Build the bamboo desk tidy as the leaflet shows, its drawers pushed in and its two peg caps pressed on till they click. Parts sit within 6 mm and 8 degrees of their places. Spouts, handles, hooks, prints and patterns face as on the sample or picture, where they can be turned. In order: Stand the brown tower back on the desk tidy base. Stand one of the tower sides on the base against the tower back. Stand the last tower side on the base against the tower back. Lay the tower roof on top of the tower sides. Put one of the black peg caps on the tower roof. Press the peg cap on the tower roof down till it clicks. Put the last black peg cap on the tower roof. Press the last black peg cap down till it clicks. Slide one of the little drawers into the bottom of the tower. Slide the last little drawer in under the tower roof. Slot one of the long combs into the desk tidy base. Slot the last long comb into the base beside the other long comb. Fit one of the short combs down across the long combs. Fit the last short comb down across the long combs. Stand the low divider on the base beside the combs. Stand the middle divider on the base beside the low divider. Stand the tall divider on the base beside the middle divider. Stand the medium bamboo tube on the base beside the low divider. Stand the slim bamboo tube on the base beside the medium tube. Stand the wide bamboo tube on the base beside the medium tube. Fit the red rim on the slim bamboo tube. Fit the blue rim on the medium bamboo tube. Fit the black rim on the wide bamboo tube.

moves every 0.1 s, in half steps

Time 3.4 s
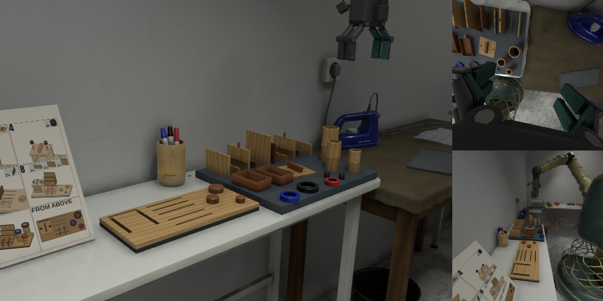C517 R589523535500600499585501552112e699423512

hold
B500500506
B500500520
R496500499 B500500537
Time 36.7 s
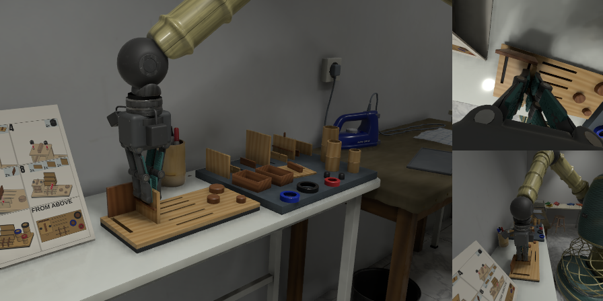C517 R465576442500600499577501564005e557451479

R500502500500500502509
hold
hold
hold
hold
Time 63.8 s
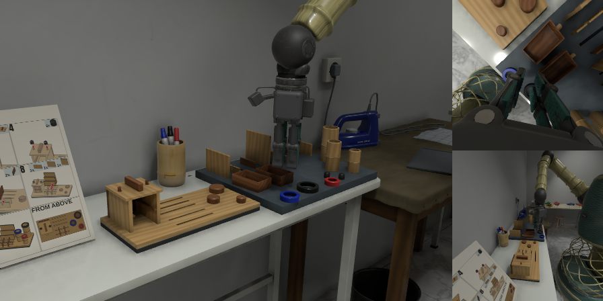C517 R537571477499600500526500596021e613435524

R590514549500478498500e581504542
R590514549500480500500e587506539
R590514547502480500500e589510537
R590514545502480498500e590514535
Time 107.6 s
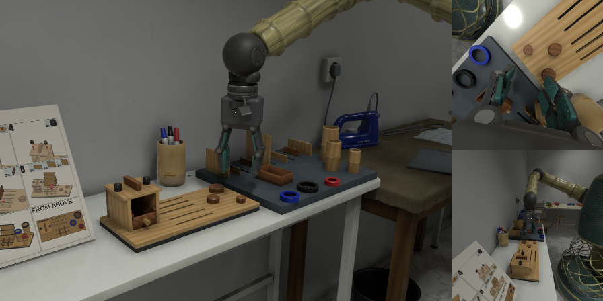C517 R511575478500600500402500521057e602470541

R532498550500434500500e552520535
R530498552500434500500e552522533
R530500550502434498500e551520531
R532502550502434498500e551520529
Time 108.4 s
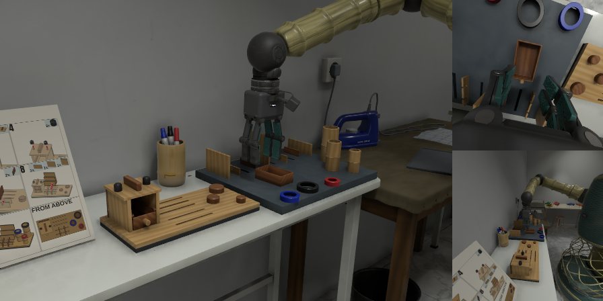C517 R524575498500600500425500434057e623478553

R505500509500486498500
hold
hold
hold
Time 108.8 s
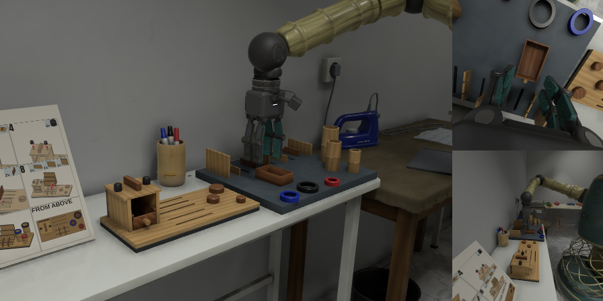C517 R524575500500600500429500430057e624479554

hold
R502510500
R504522499500502502500
R504536499
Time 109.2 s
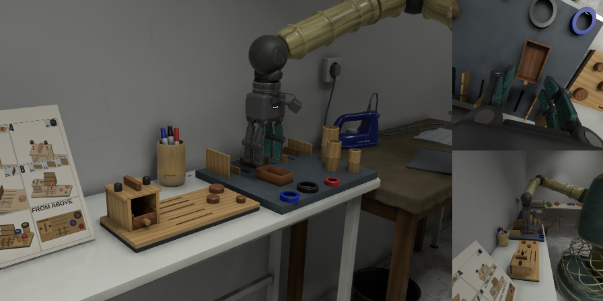C517 R525577500500600500428500430057e624479554

R504542497500502500500
R502536498e493522505
R500522500
R500510500
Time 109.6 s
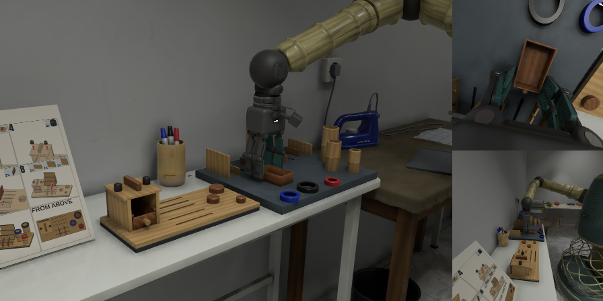C517 R525585500500600500428500431057e623483555

hold
hold
R500500500
R500500500500500500460
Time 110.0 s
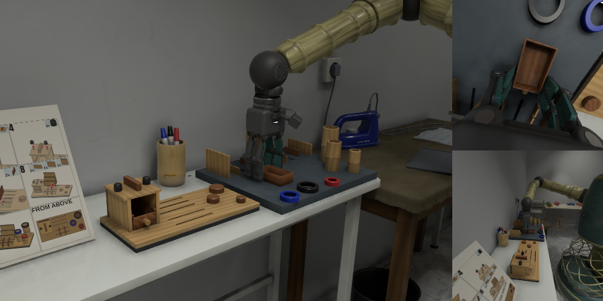C517 R525585499500600500428500431057e622483554

R500500500500500500460
R500500500500500500460
R500500500500500500490
R500500500500500500490
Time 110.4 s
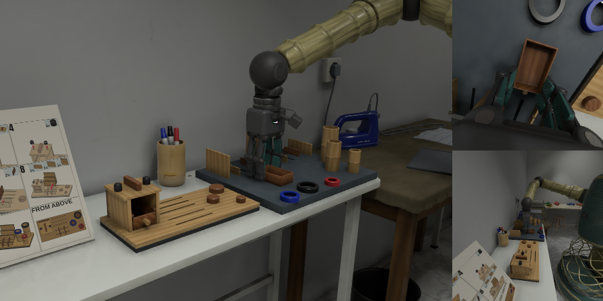C517 R525585500500600500428500431046e623483555

R500500500500500500490
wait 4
R500486500
R500472498
R497462492500506500500
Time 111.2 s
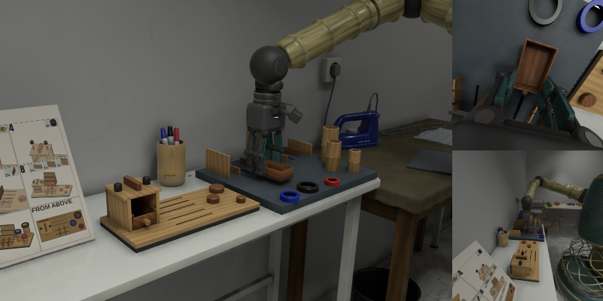C517 R525581499500600500427500431046e623482554

R494460485500516500500e499482494
R483464468500534500500
R475472453500552500500
R469482442500562500500e449474473
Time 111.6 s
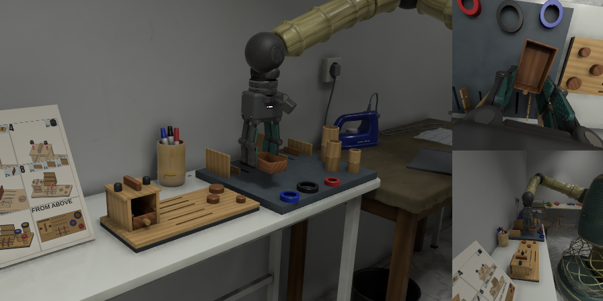C517 R521574492500600500410500456046e619476551

R469486440500564500500
R471488440498564500500
R469486440498566500500e448472465
R469488440500566500500e448474463
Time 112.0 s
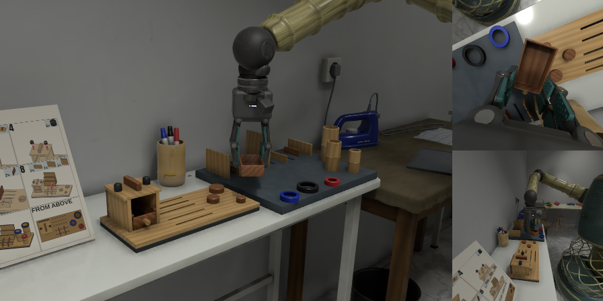C517 R514572479500600500400500503046e607470544

R469488440500564502500e447472459
R469486440500564502500e449470457
R469486440500566500500e451470455
R469488442500566500500e452470453
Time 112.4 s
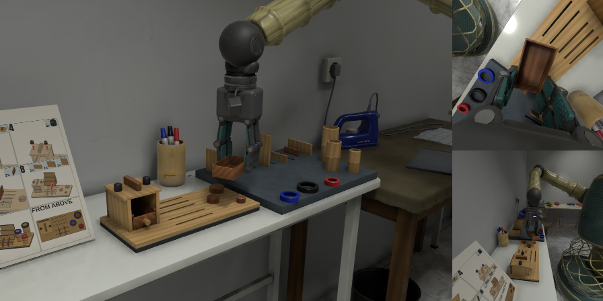C517 R507569466500600501413500550046e596464534

R469488440498566500500e454470450
R471486440498566500500e456468448
R469486440500564502500e455468444
R469488440500564502500e457470444
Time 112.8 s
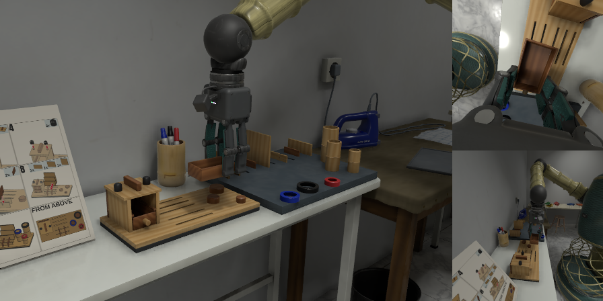C517 R501566453500600501447499585046e585457522

R469488440500566500500e458470440
R469488442498566500500e460470437
R471490440498564500500e462472437
R469494440500564502500e463472433
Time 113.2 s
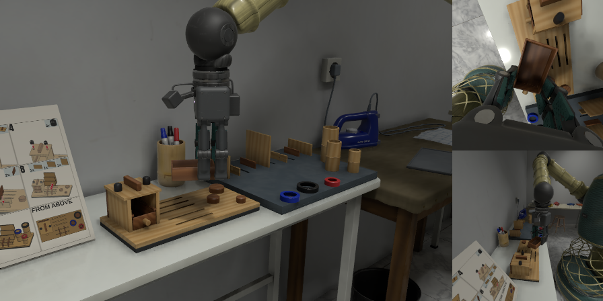C517 R494564440501600500493500600046e577450509

R469498440500566502500e463476431
R469498442500566500500e465476428
R469500442500566500500e466478426
R471502440500564502500e468480424
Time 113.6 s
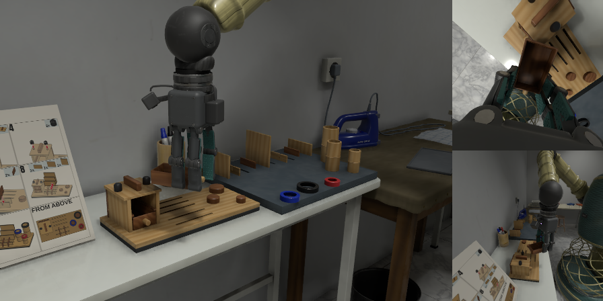C517 R487564427501600500542499591046e568445493

R469504440500564502500e470482424
R469510442498564502500e470486422
R471520444498562500500e470494424
R477536455500550500500e468506436
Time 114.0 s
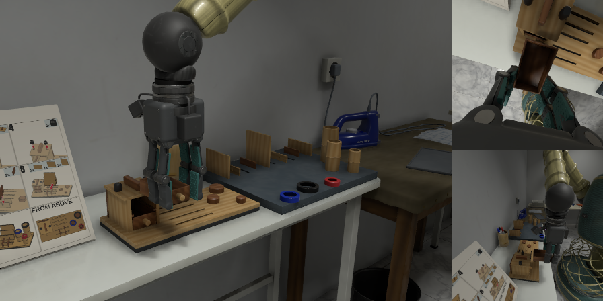C517 R480567415501600500578499562046e562443476

R483550470500534502500e470516452
R492546485500518502500e478516473
R497532494
R500514500
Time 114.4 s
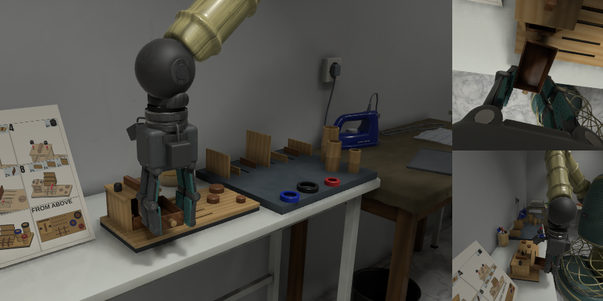C517 R479576412500600500585500553046e556446468

R502506500
hold
hold
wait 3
R492502511498502500500
